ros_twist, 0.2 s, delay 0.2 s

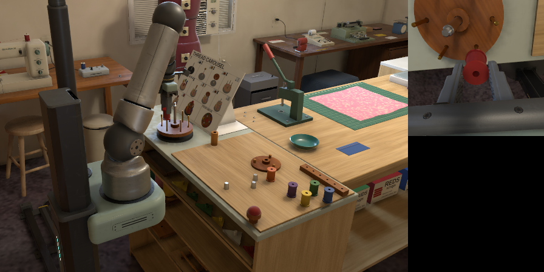R 362 372 140, 0 0 -100, 1 -100 0, 30. Base. Camera -342 -1039 786, 48 76 -44, 85 -52 3

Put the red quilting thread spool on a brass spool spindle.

twist: {linear: {x: -0.003, y: -0.001, z: -0.112}, angular: {x: 0.00, y: 0.00, z: 0.00}}
gripper: {position: 0.020}
cmd_vel: {linear: {x: 0.000, y: 0.000}, angular: {z: 0.00}}
